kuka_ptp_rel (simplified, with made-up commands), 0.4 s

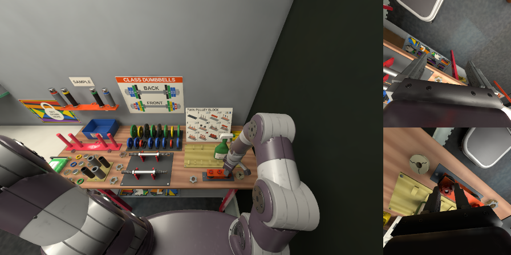R joints 5 17 38 106 0 19 -51, 377 -216 825, 1 0 -100, -72 69 -1, 35. L joints 64 0 27 131 0 23 -39, 166 402 903, 0 -1 -100, -42 91 0, 94. Torso joints 655. Base. Camera 23 0 1535, 71 0 -70, 0 -100 0

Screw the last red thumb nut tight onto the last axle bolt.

R: PTP_REL {A1 0.23, A2 0.15, A3 -0.06, A4 -0.14, A5 0.87, A6 0.26, A7 -48.33}
